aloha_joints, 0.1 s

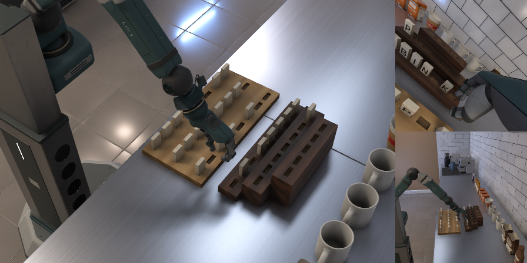R joints 91 35 104 3 1, 64 -599 974, 1 0 -100, -3 -100 0, 26, tips 15 26 124, 23 67 126, 7 67 125. Torso joints 685. Base. Camera -675 -1090 2099, 52 39 -76, 58 -81 -2
[1.590, 0.607, 1.823, 0.061, 0.013, 0.27, 0.015, 0.026, 0.124, 0.023, 0.067, 0.126, 0.007, 0.067, 0.125, 0.685, 0.000, 0.000, 0.000]

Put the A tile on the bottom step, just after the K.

[1.623, 0.571, 1.945, -0.018, -0.049, 0.28, 0.016, 0.025, 0.125, 0.023, 0.068, 0.126, 0.007, 0.067, 0.125, 0.685, 0.000, 0.000, 0.000]
